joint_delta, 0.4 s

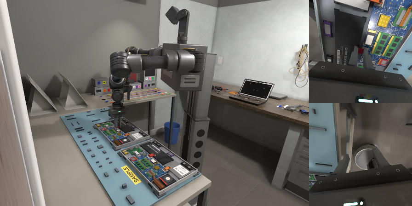R joints 90 53 -117 124 -67 -15 21, 387 -341 98, 0 0 -100, -68 -73 0, 70. L joints 89 1 -124 93 -56 -3 -64, 461 52 46, 0 0 -100, 91 42 0, 16. Torso joints 825. Base. Camera 475 1141 570, -22 -92 -32, -98 21 5

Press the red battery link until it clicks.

R505499502497497509499500 L484496493478508499487500 T495 B500500500
